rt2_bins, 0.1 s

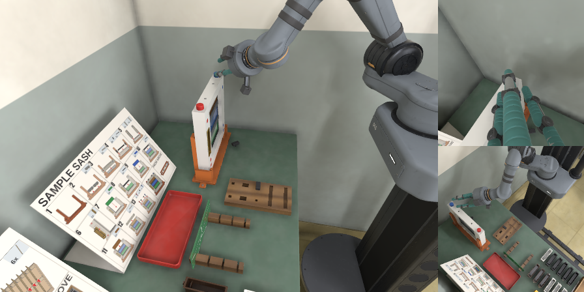R 609 -264 1104, 53 -71 -47, -56 -71 44, 42. Base. Camera 478 600 1468, 14 -76 -64, -99 -15 -3

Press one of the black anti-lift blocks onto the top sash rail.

0 117 130 121 135 138 132 170 128 128 128
